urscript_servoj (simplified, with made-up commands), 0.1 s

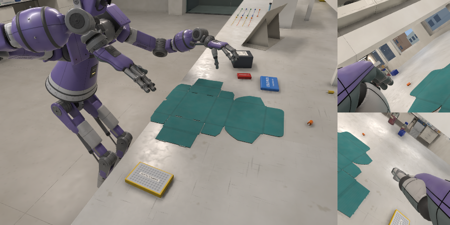R joints 30 109 16 114 97 -66 31, 459 -358 1141, 0 0 -100, 100 0 0, 28, tips 55 104 75, 26 140 101, 5 153 102, -18 145 97. L joints 73 40 -23 87 67 -47 -16, 687 219 1032, 49 -28 -83, -72 41 -56, 96, tips 15 12 123, 21 -106 124, 4 -106 125, -13 -107 122. Torso joints 412. Base. Camera 836 -922 1479, -31 77 -55, 93 36 -2
right: servoj([0.5243, 1.8968, 0.2821, 1.9962, 1.6854, -1.1491, 0.5426])
right: rq_move(181)
right: set_thumb([0.055, 0.104, 0.075])
right: set_index([0.026, 0.140, 0.101])
right: set_middle([0.005, 0.153, 0.102])
right: set_ring([-0.018, 0.145, 0.097])
left: servoj([1.2789, 0.6968, -0.3954, 1.5125, 1.1752, -0.8277, -0.2727])
left: rq_move(0)
left: set_thumb([0.015, 0.012, 0.123])
left: set_index([0.021, -0.106, 0.124])
left: set_middle([0.004, -0.106, 0.125])
left: set_ring([-0.013, -0.107, 0.122])
set_torso([0.412])
set_base([0.000, 0.000, 0.0000])

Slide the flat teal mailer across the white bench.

right: servoj([0.5548, 1.8544, 0.2552, 1.9744, 1.6704, -1.1700, 0.5108])
right: rq_move(179)
right: set_thumb([0.056, 0.103, 0.075])
right: set_index([0.026, 0.143, 0.097])
right: set_middle([0.004, 0.153, 0.102])
right: set_ring([-0.018, 0.144, 0.098])
left: servoj([1.2801, 0.6959, -0.3964, 1.5136, 1.1731, -0.8290, -0.2701])
